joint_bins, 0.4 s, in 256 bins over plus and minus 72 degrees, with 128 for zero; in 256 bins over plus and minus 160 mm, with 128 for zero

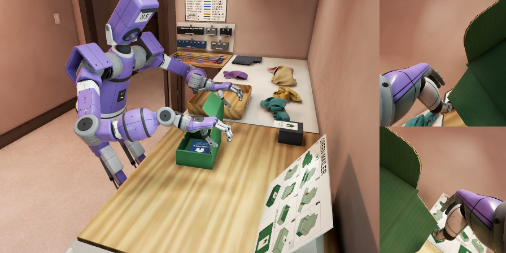R joints 75 43 -46 95 26 -32 35, 694 -160 195, 61 21 -77, 73 25 64, 50, tips 15 15 124, 21 79 125, 4 79 125, -12 80 122. L joints 71 51 -55 125 -9 -78 75, 588 213 195, 63 14 -77, -75 -17 -64, 49, tips 15 -15 124, 21 -79 125, 4 -79 125, -13 -80 121. Torso joints 412. Base. Camera 1036 -959 701, -46 76 -46, 86 51 -1

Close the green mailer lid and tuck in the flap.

120 131 132 141 122 124 132 132 128 128 128 128 128 128 128 128 128 128 128 128 126 123 125 134 123 120 127 131 128 128 128 128 128 128 128 128 128 128 128 128 128 128 128 128
